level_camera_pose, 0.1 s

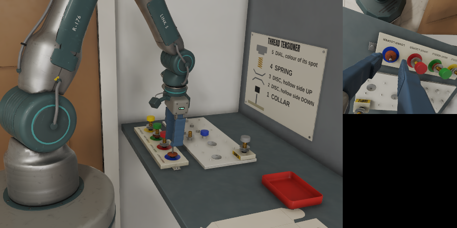R 11 441 1043, -5 99 12, -34 -13 93, 39. Base. Camera 517, 1 33 94, 100 -2 0
R503610511495599512466487593039 B500500500

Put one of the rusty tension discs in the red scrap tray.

R502612510495599512466487593039
